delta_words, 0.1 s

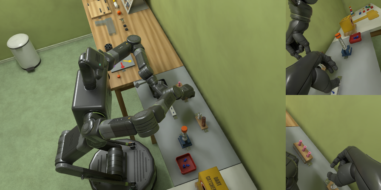R 66 1300 1056, 5 98 18, 74 -16 66, 5, tips 15 33 124, 16 61 126, 6 43 74, -10 40 66, -22 39 60. L -61 1361 1054, 13 94 -32, -71 31 63, 20, tips 15 -30 124, 24 -65 126, 6 -64 125, -10 -40 66, -21 -39 60. Base. Camera 1466, -11 76 64, 99 14 0

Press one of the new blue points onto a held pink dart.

R left 45 down 35 away 2 tipnear 10 ccw 7 tipright 7t500500501i500500500m500500501r500500501l500500500 L right 10 down 5 away 63 tipnear 1 cw 1 tipleft 3 open 1t500500500m500500500r500500500l500500500 B500500500
